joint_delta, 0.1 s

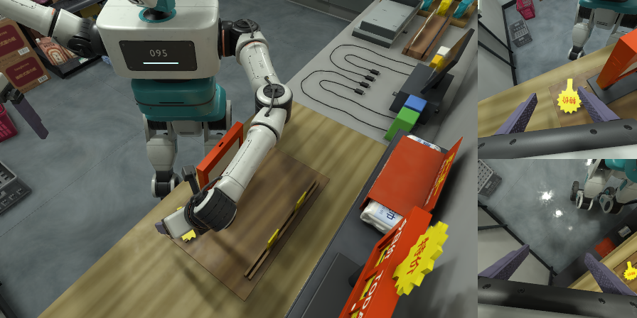R joints -14 129 29 106 -51 89 -149, 382 -335 261, 0 0 -100, 0 100 0, 128. L joints 92 16 -94 44 -52 95 -113, 538 67 114, -35 -44 -82, -63 76 -14, 94. Torso joints 295. Base. Camera 868 224 796, -60 0 -80, 0 100 0

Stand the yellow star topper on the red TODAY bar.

L438518501478531489571500
